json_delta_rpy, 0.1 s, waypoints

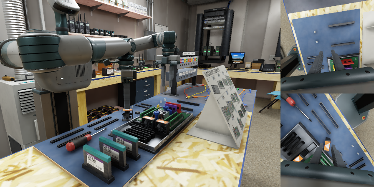R 485 52 87, 0 0 -100, -72 69 0, 33. L 518 356 140, 0 0 -100, 100 6 0, 33. Camera 993 -475 325, -61 75 -24, 78 63 0

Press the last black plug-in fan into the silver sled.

{"right": {"position": {"x": 0.9, "y": 1.2, "z": -31.4}, "rotation": {"roll": 0.1, "pitch": -0.2, "yaw": 0.0}}, "left": {"position": {"x": 0.0, "y": 0.0, "z": -1.2}, "rotation": {"roll": 0.1, "pitch": 0.1, "yaw": 0.0}}}
